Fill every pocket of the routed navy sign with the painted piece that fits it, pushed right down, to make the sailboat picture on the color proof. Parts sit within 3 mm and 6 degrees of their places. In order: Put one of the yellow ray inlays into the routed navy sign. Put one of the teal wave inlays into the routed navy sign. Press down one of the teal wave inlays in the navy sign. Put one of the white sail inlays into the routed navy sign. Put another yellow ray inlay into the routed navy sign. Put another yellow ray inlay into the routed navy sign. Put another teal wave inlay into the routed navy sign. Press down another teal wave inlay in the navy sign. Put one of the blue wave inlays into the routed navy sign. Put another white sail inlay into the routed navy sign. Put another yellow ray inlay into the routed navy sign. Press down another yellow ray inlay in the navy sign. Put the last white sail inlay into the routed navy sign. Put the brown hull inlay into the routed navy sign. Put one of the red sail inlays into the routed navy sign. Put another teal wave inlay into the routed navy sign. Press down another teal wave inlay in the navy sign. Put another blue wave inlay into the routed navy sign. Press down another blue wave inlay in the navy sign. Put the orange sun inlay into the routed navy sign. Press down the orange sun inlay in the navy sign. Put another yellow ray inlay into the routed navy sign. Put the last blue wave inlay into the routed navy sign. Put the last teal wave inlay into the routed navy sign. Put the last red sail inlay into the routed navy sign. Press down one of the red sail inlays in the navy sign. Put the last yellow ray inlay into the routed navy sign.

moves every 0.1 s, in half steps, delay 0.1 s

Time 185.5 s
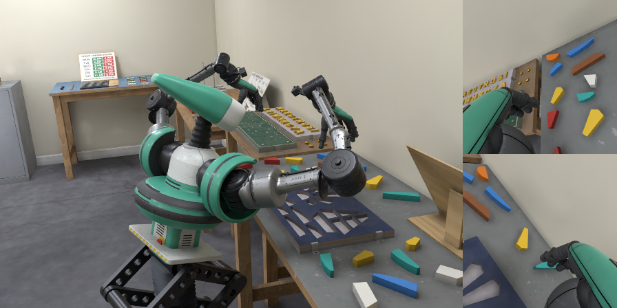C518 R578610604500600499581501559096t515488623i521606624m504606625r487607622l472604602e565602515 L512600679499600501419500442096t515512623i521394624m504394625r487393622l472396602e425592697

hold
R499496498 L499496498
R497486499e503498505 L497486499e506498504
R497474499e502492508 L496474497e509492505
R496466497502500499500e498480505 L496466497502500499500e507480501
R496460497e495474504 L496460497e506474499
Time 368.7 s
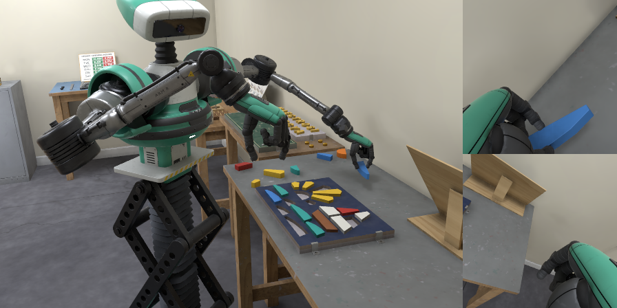C518 R515573473500600500600500497027t515518625i515576626m507544574r490540566l479539560e415561468 L611649640503600501401503515012t515471625i515434625m507456567r490459559l479460554e526562692

L451498386498570501500
L445498393498572501500
L441500402497574499500e513502489
L437500408497574499500
L438498415498574501500
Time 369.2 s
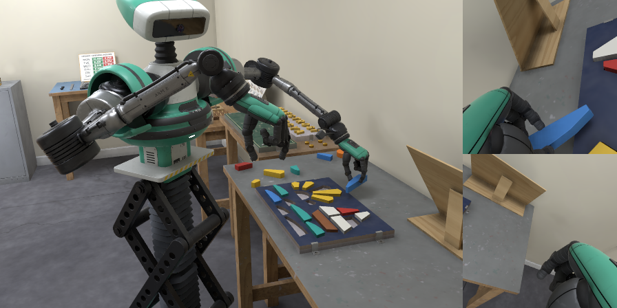C518 R515573473500600500600500497027t515518625i515576626m507544574r490540566l479539560e415561468 L596648612503600498432503573012t515471625i515434625m507456567r490459559l479460554e529564689

L434502421501576502500
L434498425498576501500
L432498429498574501500t501494499m500500499r499499499l500499499
L431500431498574501500
L430500434499576503500
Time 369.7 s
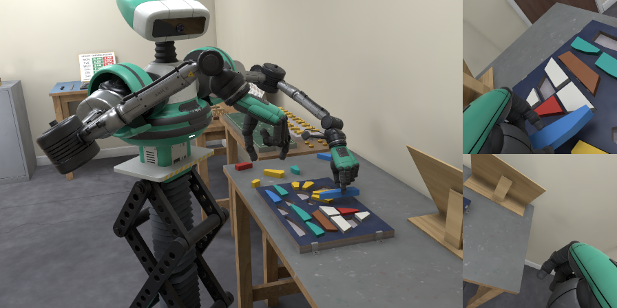C518 R515573473500600500600500497027t515518625i515576626m507544574r490540566l479539560e415561468 L577648592501600497496503600012t515471625i515434625m507456566r490459559l479459553e535570682

L428500435501576502500
L430500434501574502500e533526444
L430500434501574502500e535524434
L430498434500574500500e534526423
L430498434500574500500e530526416
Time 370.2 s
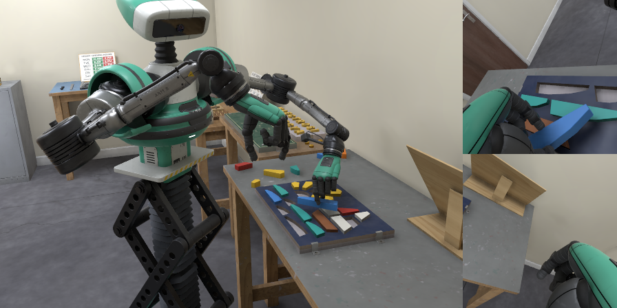C518 R515573473500600500600500497027t515518625i515576626m507544574r490540566l479539560e415561468 L558649575498600498562503578012t515471625i515434625m507456566r490458559l478459553e543578665

L431500436500572500500e528524406
L435502440501568502500e522520404
L442506446503560501500
L462520463500542500500
L480530483500522500500
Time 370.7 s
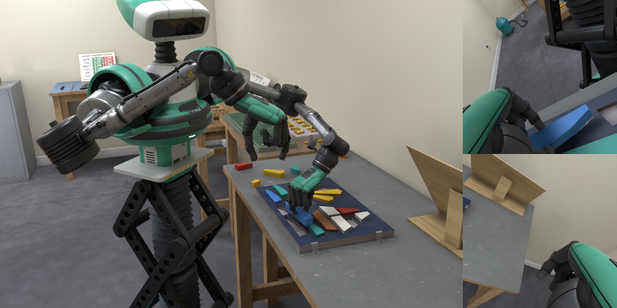C518 R515573473500600500600500497027t515518625i515576626m507544574r490540566l479539560e415561468 L542650561497600500594503534012t515471625i515434625m507456566r490458559l478459553e548582645

L492522497
hold
L500500500
hold
hold
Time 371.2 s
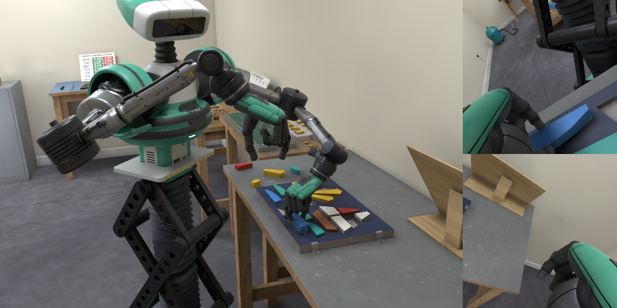C518 R515573473500600500600500497027t515518625i515576626m507544574r490540566l479539560e415561468 L541654560497600500596503529012t515471625i515434625m507456566r490458559l478459553e547585640

L499502498
L497506499502498499500
L497506499
L500506500
L500508500
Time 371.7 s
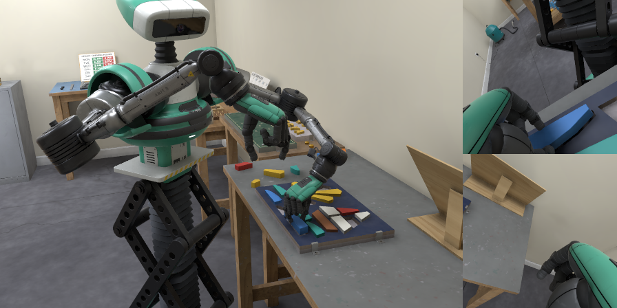C518 R515573473500600500600500497027t515518625i515576626m507544574r490540566l479539560e415561468 L541655559497600501596503530012t515471625i515434625m507456566r490458559l478459553e547585640

L500510500
L500512500
L500512500
L500512500
L501512502
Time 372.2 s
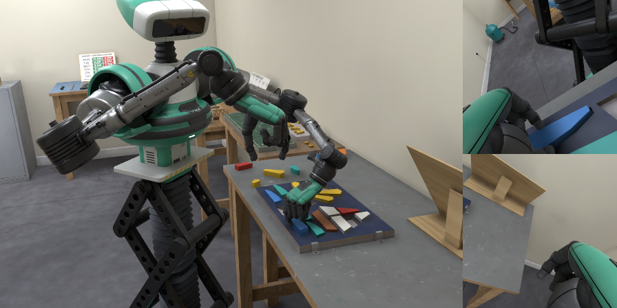C518 R515573473500600500600500497027t515518625i515576626m507544574r490540566l479539560e415561468 L541658559497600501596503530011t515471625i515434625m507456566r490458559l478459553e547587639

hold
hold
L500500500
L500496500
L499496503
L498498505
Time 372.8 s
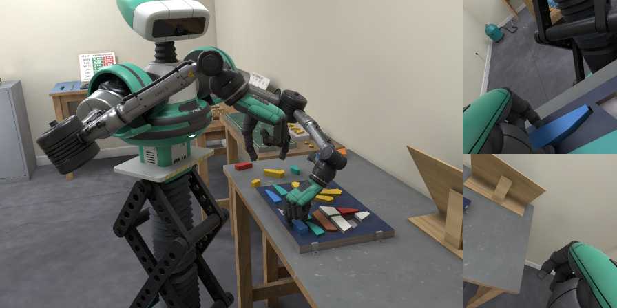C518 R515573473500600500600500497027t515518625i515576626m507544574r490540566l479539560e415561468 L541658559497600501596503530011t515471625i515434625m507456566r490458559l478459553e547587639

L497500504500502500500
hold
L500502500
L502504499
L500504500
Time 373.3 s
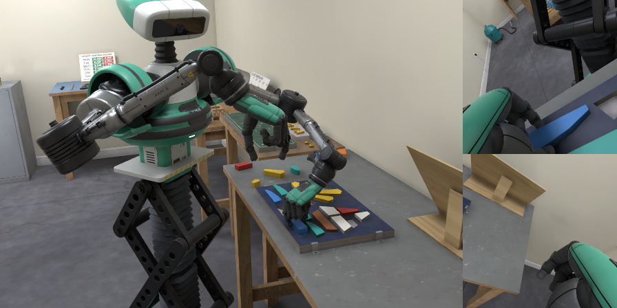C518 R515573473500600500600500497027t515518625i515576626m507544574r490540566l479539560e415561468 L540658560497600501596503529011t516471625i515434625m507456566r490458559l478459553e547587639

hold
hold
L500500500
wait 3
Lt500496499i500503499
Lt500499500i500501500
Lt500501500i500499500
Lt500502500i500499500
Lt500503500i500498500
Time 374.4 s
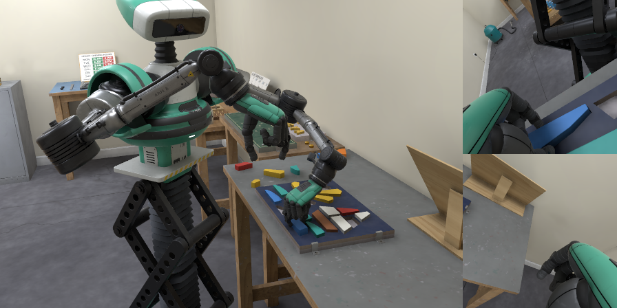C518 R515573473500600500600500497027t515518625i515576626m507544574r490540566l479539560e415561468 L540658560497600501596502529013t516472625i515432626m507456566r490458559l478459553e547587639

Lt500503500i500498500
Lt500505500i500497500
Lt500505500i500499500
Lt500505500
hold
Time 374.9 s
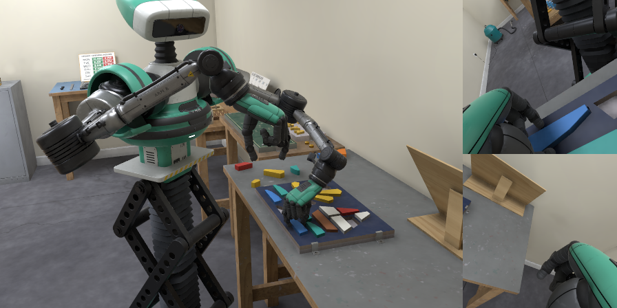C518 R515573473500600500600500497027t515518625i515576626m507544574r490540566l479539560e415561468 L540658560497600501596502529018t516475624i515429626m507456566r490458559l478459553e547587639

L502492499
L502472499
L502464499
L500478500m500500502r500500502l500501501
Lt499499500m500501505r500502503l500500502
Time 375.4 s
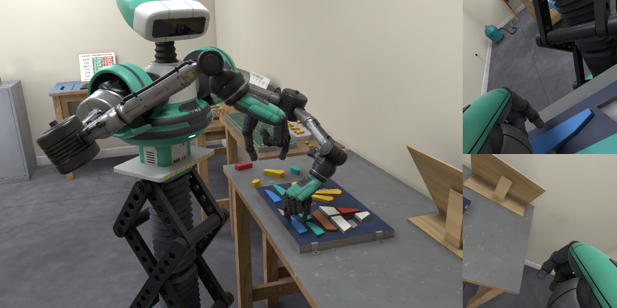C518 R515573473500600500600500497027t515518625i515576626m507544574r490540566l479539560e415561468 L541654559497600501596502529021t516478625i515430626m507456566r490458559l478459553e547585640

Lm500500506r501502504l500500503
Lt500494500i500505500m500500506r500501506l501501506
Lt500494500i500506500
L500498500t500494500i500506500
Lt499495500i500506500
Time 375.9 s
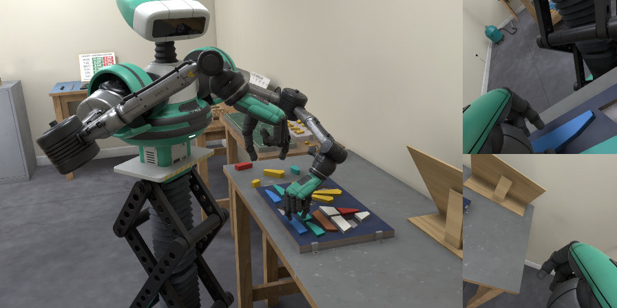C518 R515573473500600500600500497027t515518625i515576626m507544574r490540566l479539560e415561468 L541653559497600501596503529013t515473625i515434626m507456574r490460566l479460560e547585640

Lt500495500i501506500
Lt500495500i501507500
Lt500495500
Lt500495500
Lt500496499i500505499r500500499l500500499
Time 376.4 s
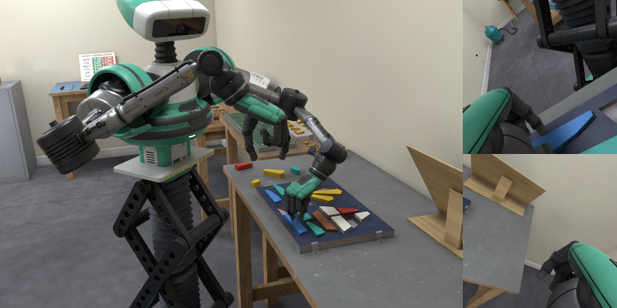C518 R515573473500600500600500497027t515518625i515576626m507544574r490540566l479539560e415561468 L541653559497600501596503529002t515467625i516442626m507456574r490460566l479460560e547585640

Lt500498500i500501500r500499500l500501500
L500504500t500499500
L500514500
L500518500
L500514500
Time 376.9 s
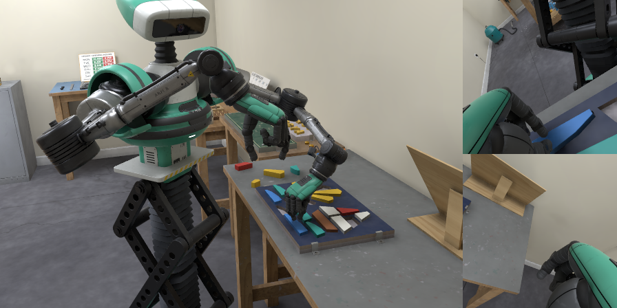C518 R515573473500600500600500497027t515518625i515576626m507544574r490540566l479539560e415561468 L541654559497600501596502529000t515463625i516444626m507456574r490459566l478461560e547586640

L500508500
hold
hold
L500486500i500499500
L500466500
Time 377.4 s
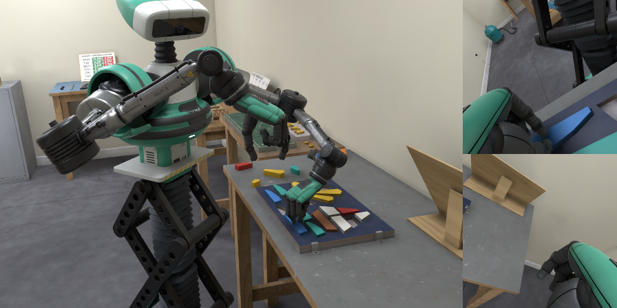C518 R515573473500600500600500497027t515518625i515576626m507544574r490540566l479539560e415561468 L540655559497600501596503529000t515463625i516444626m507456574r490459566l478461560e547586639

L501452502
L499450503
L498466501
hold
hold
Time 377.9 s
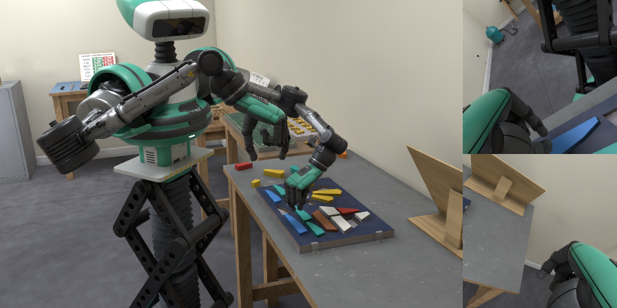C518 R515573473500600500600500497027t515518625i515576626m507544574r490540566l479539560e415561468 L541646559497600501596502529000t515463625i516444626m507456574r490459566l478461560e548583641

hold
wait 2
L499500503
hold
L498498501
hold
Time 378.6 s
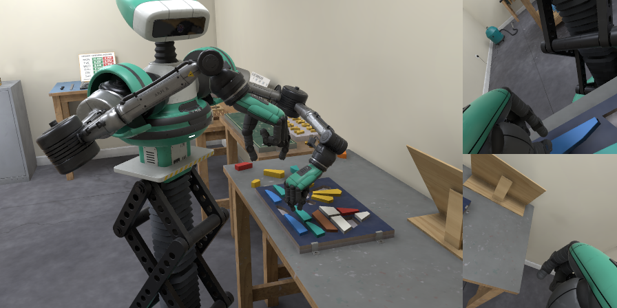C518 R515573473500600500600500497027t515518625i515576626m507544574r490540566l479539560e415561468 L540646560497600501596502529000t515463625i516444626m507456574r490459566l478461560e548583642

hold
hold
B496505506
B490512516
B483520526
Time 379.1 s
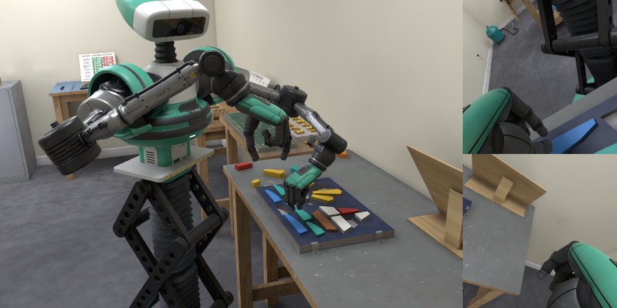C518 R517574476500600501600500500027t515518625i515576626m507544574r490540566l479539560e417561470 L541646563497600501595502531000t515463625i516444626m507456574r490459566l478461560e546583647

B477527535
B472532542
B470533545
B470533545
B473531542
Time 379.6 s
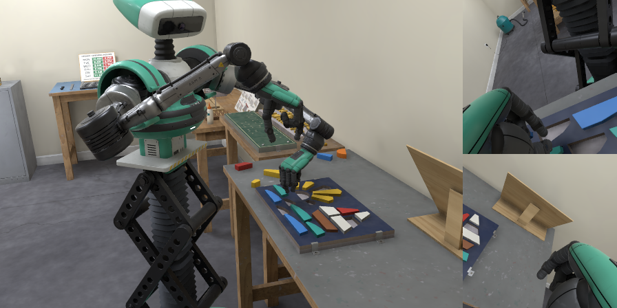C518 R529573512500600500599500515027t515518625i515576626m507544574r490540566l479539560e431561489 L539646601497600500589503545000t515463625i516444626m507456574r490459566l478461560e532583683

B477527536
B482521528
B489514517
hold
hold
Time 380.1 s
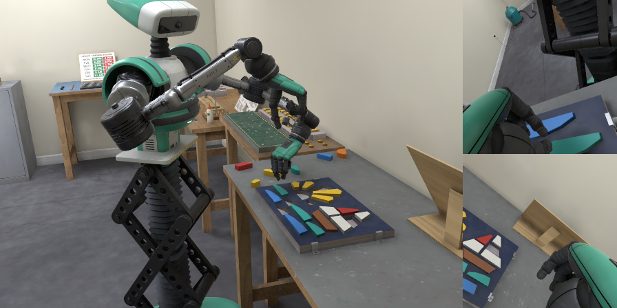C518 R533573532500600499597500523027t515518625i515576626m507544574r490540566l479539560e438561500 L535645622497600499585503553000t515463625i516444626m507456574r490459566l478461560e522583702

L503502492
hold
hold
hold
hold
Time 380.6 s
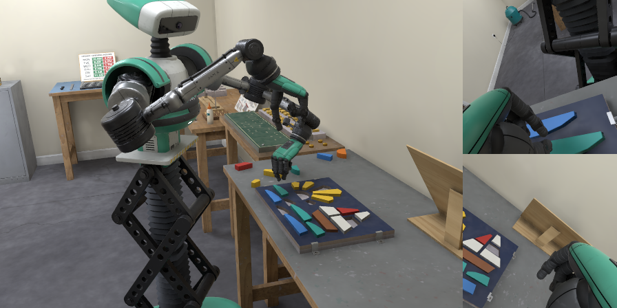C518 R533573531500600500597500523027t515518625i515576626m507544574r490540566l479539560e438561500 L535646621497600500585503553000t515463625i516444626m507456574r490459566l478461560e522583702

hold
hold
hold
L514500524500486500500t500503500i499496500
L531500549500468500500t500509500i499491500
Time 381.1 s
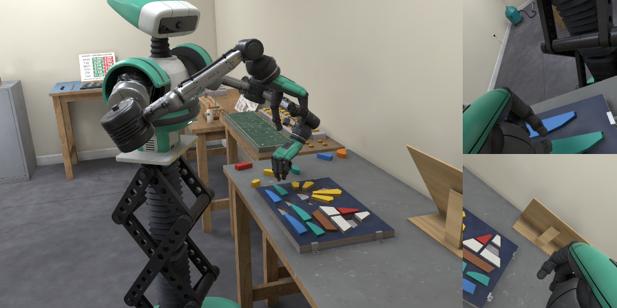C518 R534573530500600500597500523027t515518625i515576626m507544574r490540566l479539560e438561500 L537646622497600500583502556000t515463625i516443626m507456574r490459566l478461560e521583704

L548502570500454500500t500514500i499486500
L558502583500444500500t500517500i499483500
L564502594499436498500t500515500i500486500
L568502598499432498500e456474573
L569502600500432500500e457470563
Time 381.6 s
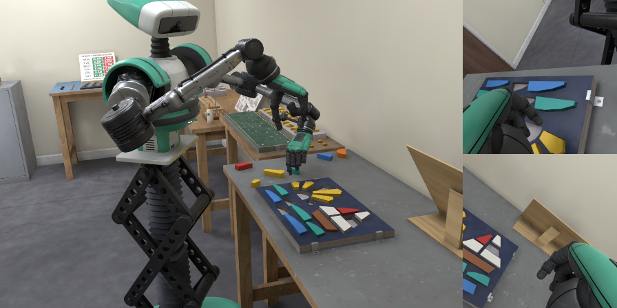C518 R534573531500600500597500523027t515518625i515576626m507544574r490540566l479539560e438561500 L553647645498600499542502591029t515484625i515423626m507456574r490459566l478461560e511578723

L567502601500432500500e459474553
L567502601499434498500e460476546
L569502600499434498500
L569502600500432500500
L566502599500432500500
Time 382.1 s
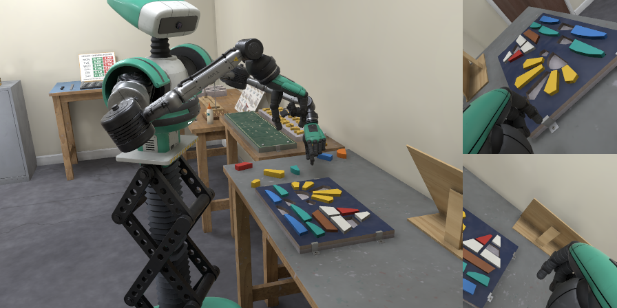C518 R533573531500600500597500523027t515518625i515576626m507544574r490540566l479539560e438561500 L572647672499600497480502598031t515485625i515422626m507456574r490459566l478461560e502572735

L566504599502432499500
L568502598502432499500
L568502598501434497500
L568504598501434497500
L568504598502432499500
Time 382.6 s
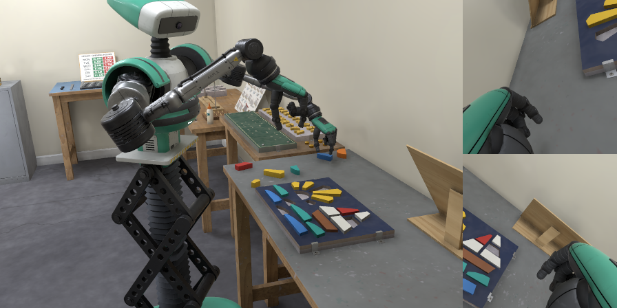C518 R533573531500600500597500523027t515518625i515576626m507544574r490540566l479539560e438561500 L591648699501600498426502567032t515485625i515422626m507456574r490459566l478461560e499570738

L567502596502432499500e517496489
L569502595502432499500
L568504594502434499500
L559514585503440501500
L550520571503450501500
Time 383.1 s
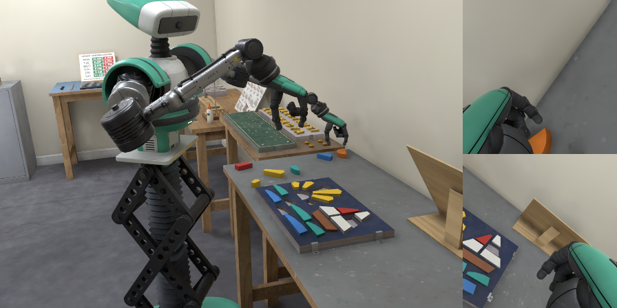C518 R533573531500600500597500523027t515518625i515576626m507544574r490540566l479539560e438561500 L609650724501600499401501511032t515485625i515422626m507456574r490459566l478461560e506572732

L532530542502468499500
L514534515
L504524503
hold
L499500498503500501500
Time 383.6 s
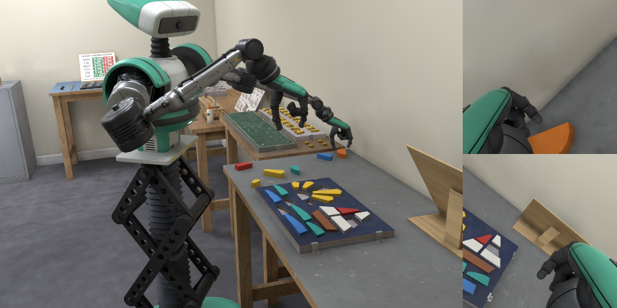C518 R534573531500600500597500523027t515518625i515576626m507544574r490540566l479539560e438561500 L613656730502600500400502497032t515485625i515422626m507456574r490459566l478461560e510577725

hold
hold
L502514499
L502526499499498498500t500498500i500501500
L500530500t500493499i500505499m500500499r500500499l500499499
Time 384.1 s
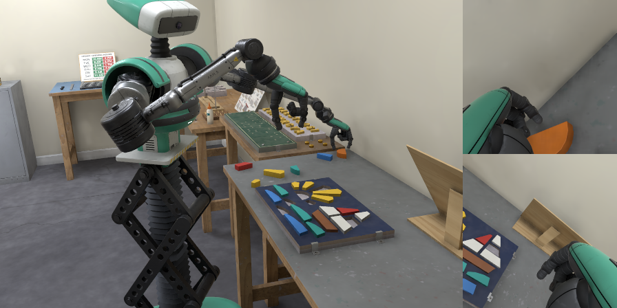C518 R533573531500600500597500523027t515518625i515576626m507544574r490540566l479539560e438561500 L613658730501600501400502497031t515485625i515422626m507456574r490459566l478461560e511577725

L501524502t500496500i500503500m499500500r500501500
L500514500t500495500i500505500l501500500
Lt500497500i500504500
L500500500t500496500i500505500
Lt500496500i500505500
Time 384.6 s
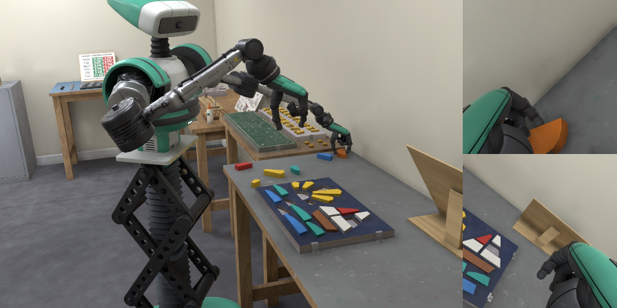C518 R534573531500600500597500523027t515518625i515576626m507544574r490540566l479539560e438561500 L613662730502600500400502496022t515479624i516427625m506456574r490460566l479461560e512580722

Lt500497500i500503500
L500496500t500496499i500504499m501500498r500500498l500500498
L500476500t500494499i500506499m501500497r500500497l500500497
L496454497500504500500m500500497r500500497
L487440478500518500500t500494499i500506499m500500497r500500497l501500498
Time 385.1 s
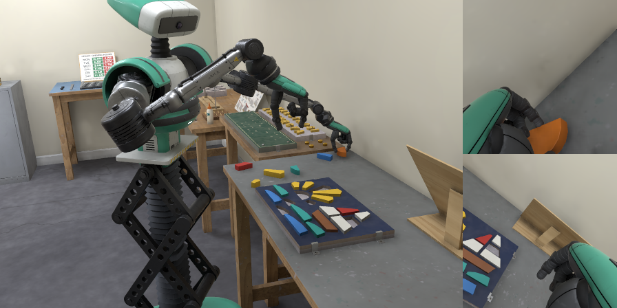C518 R534573531500600500597500523027t515518625i515576626m507544574r490540566l479539560e438561500 L613657730502600501400502497021t515478624i515428626m507456571r490460564l479461557e510577725

L474438451500534500500m500500497l500499498e469460546
L461458425500552500500t501493499m500500497r500499498e467470538
L452486407500564500500i501506499r500499498l500499498e477488525
L451498399498570501500
L451500399498572501500
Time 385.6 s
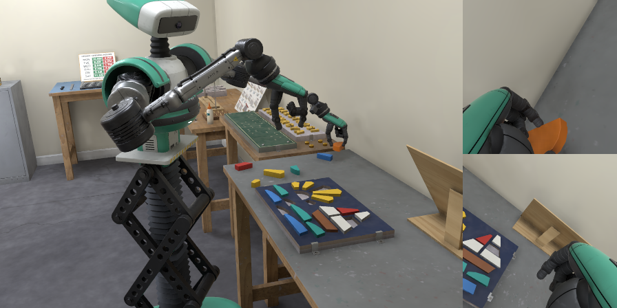C518 R533573531500600500597500523027t515518625i515576626m507544574r490540566l479539560e438561500 L603649710502600500410502544021t515478624i515429626m506456568r490460561l479460554e503572734

L449500400498572501500t500494499m500500499r500499499
L448500399498570501500
L448500399498570501500
L450500398498572501500
L450500398498572501500e528514471
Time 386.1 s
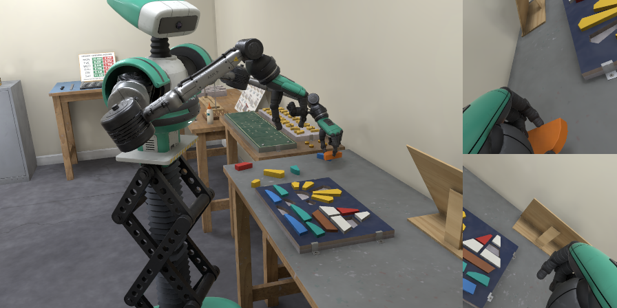C518 R533573531500600500597500523027t515518625i515576626m507544574r490540566l479539560e438561500 L589649684502600499456502590021t515478624i515429626m506456567r490459560l479460554e505575731

L450500398499570503500
L450500398501570502500
L448502399500570500500
L449500400498570501500
L451498399499570503500e542516435
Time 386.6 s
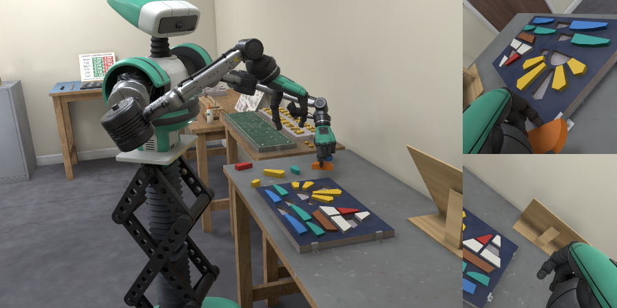C518 R533573531500600500597500523027t515518625i515576626m507544574r490540566l479539560e438561500 L574649657500600498520502598021t515478624i515429626m506456567r490459560l479460554e513580720

L451498399501570502500e543512428
L449498400500570500500e541506424
L449500400500570500500
L450500402500568500500
L453504409500562500500
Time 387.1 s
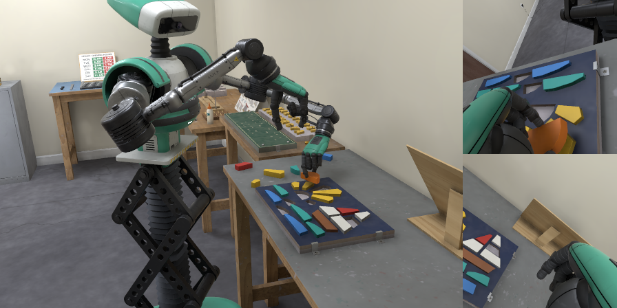C518 R534573531500600500597500523027t515518625i515576626m507544574r490540566l479539560e438561500 L560649630498600499576502565021t515478624i515429626m506456567r490459560l479460554e523582698

L459508422500554500500
L474520451503534501500
L489528478502514499500
L498520496500504500500
L498506501
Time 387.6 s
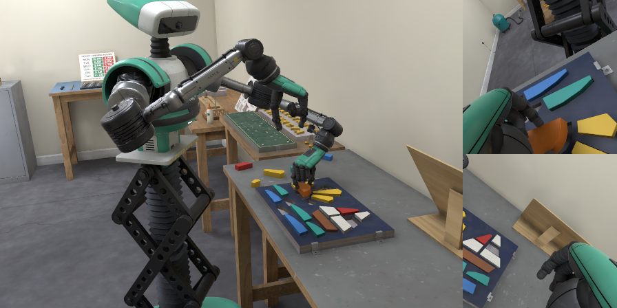C518 R534573530500600500597500523027t515518625i515576626m507544574r490540566l479539560e438561500 L554654619498600500591502541021t515478624i515428626m506456567r490459560l479460554e525585683

hold
L500500500
hold
hold
L496502502497500499500
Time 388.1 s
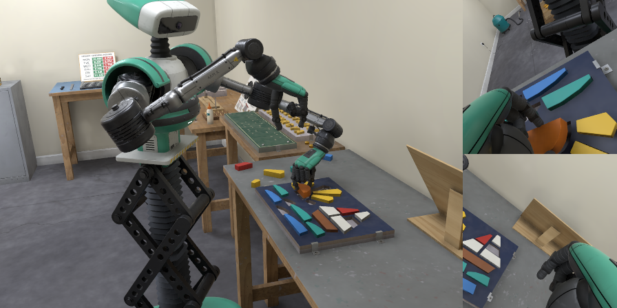C518 R533573530500600500597500523027t515518625i515576626m507544574r490540566l479539560e438561500 L554654619498600500591502542021t515478624i515429626m506456567r490459560l479460554e525585683

L495504504
L497504504
L498502501498500501500
L500504500
L500506500
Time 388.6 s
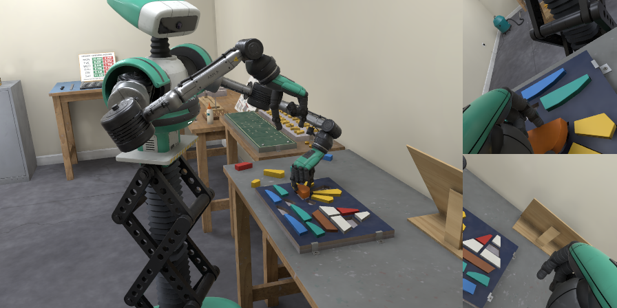C518 R533573531500600500597500523027t515518625i515576626m507544574r490540566l479539560e438561500 L554655619498600498591503542021t515478624i515429626m506456567r490459560l479460554e525586684

L500508500
L500510500
L500510500
L500512500t499495499i501507499
L502512499
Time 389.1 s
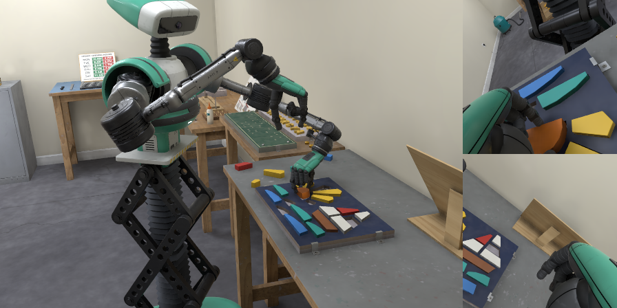C518 R533573531500600500597500523027t515518625i515576626m507544574r490540566l479539560e438561500 L553657619498600498591503542020t515477624i515428626m506456567r490459560l479460554e524587683

L502512499
hold
hold
L502500499
L502498499
L501498502
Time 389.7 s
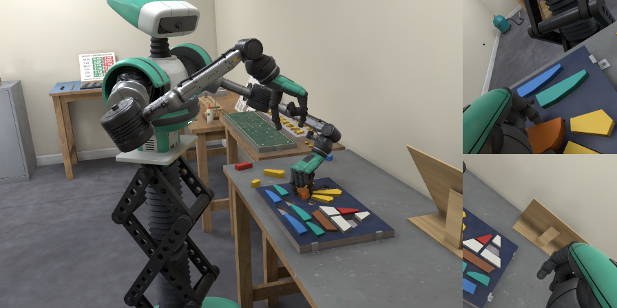C518 R533573531500600500597500523027t515518625i515576626m507544574r490540566l479539560e438561500 L554658619498600498591503542020t515477624i516428626m506456567r490459560l479460554e524587683

L498498505
hold
L499500503
L500504500
L500506500
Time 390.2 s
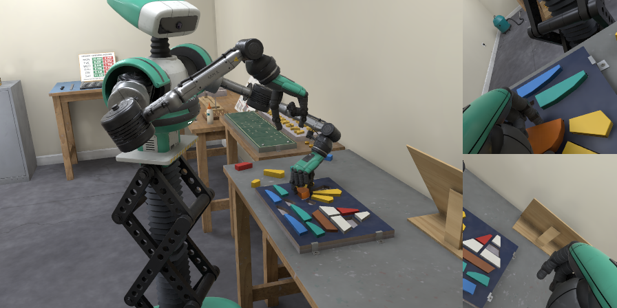C518 R533573531500600500597500523027t515518625i515576626m507544574r490540566l479539560e438561500 L553658620498600498591503542020t514478624i516428626m506456567r490459560l479460554e524587684

hold
hold
L500500500
L500498500
L500498500500498500500e503492505
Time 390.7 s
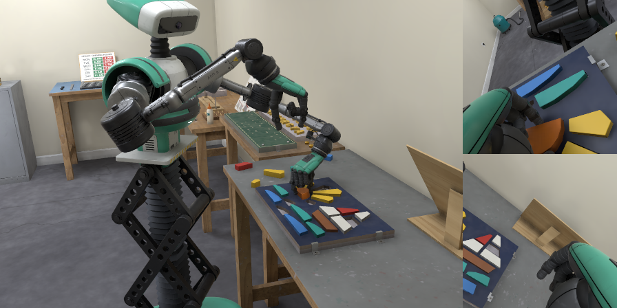C518 R533573531500600500597500523027t515518625i515576626m507544574r490540566l479539560e438561500 L553658619498600499591502542021t514478624i516428626m506456567r490459560l479460554e524587684

L498498501500496500500
hold
Lt501494499
L500502500
L500504500
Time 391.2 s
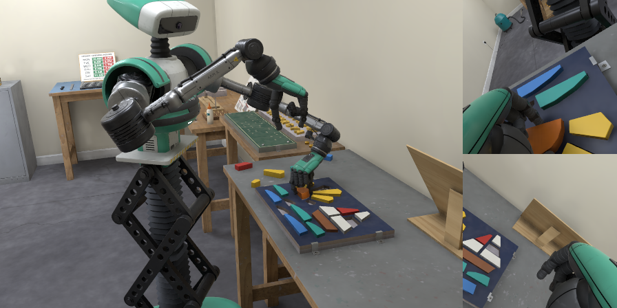C518 R533573531500600500597500523027t515518625i515576626m507544574r490540566l479539560e438561500 L553658620498600499590502543021t514478624i516428626m506456567r490459560l479460554e524586685

L500504500
hold
hold
L500500500
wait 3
Lt501496499i500504499
Lt500499500i500501500
Lt500501500i500499500
